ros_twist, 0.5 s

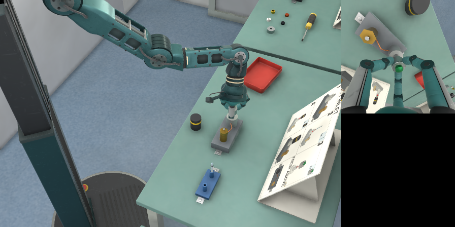R 558 -118 113, 10 18 -98, 46 87 20, 25, tips 0 -20 152, 17 10 151, -19 11 151. Base. Camera 85 -1066 1272, 16 65 -75, 95 -30 -5

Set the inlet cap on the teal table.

twist: {linear: {x: 0.003, y: -0.002, z: 0.000}, angular: {x: 0.00, y: 0.00, z: 1.70}}
gripper: {position: 0.010}
thumb: {thumb_x: 0.000, thumb_y: 0.000, thumb_z: 0.000}
index: {index_x: 0.000, index_y: 0.000, index_z: 0.000}
middle: {middle_x: 0.000, middle_y: 0.001, middle_z: 0.002}
cmd_vel: {linear: {x: 0.000, y: 0.000}, angular: {z: 0.000}}
